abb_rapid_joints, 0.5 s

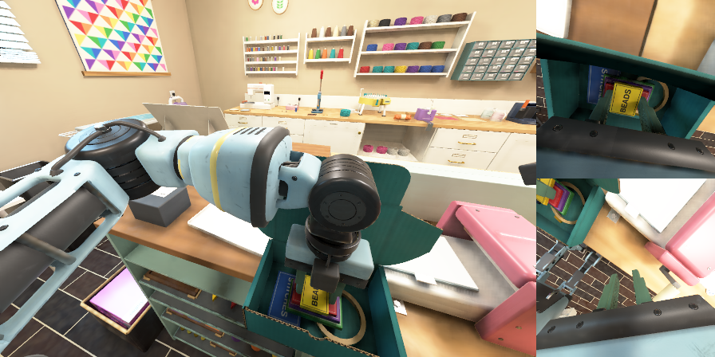R joints 147 54 -83 121 116 -105 20, 400 -238 1022, 1 0 -100, 77 -64 0, 24. L joints 138 15 -92 107 104 -88 92, 420 2 914, 0 1 -100, 1 -100 -1, 44. Torso joints 312. Base. Head 18 30. Camera 229 28 1238, 82 27 -50, 31 -95 0
T_ROB_R: MoveAbsJ [147.0,54.5,-82.6,120.8,116.0,-105.0,20.3], vmax, fine, tool0;
T_ROB_R: g_MoveTo 24.0;
T_ROB_L: MoveAbsJ [137.9,14.8,-92.2,106.8,104.1,-88.0,91.9], vmax, fine, tool0;
T_ROB_L: g_MoveTo 43.8;
Set_torso [312.4];
Set_base [0.0,0.0,0.0];
Set_head [18.1,30.0];

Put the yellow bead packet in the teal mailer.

T_ROB_L: g_MoveTo 57.1;
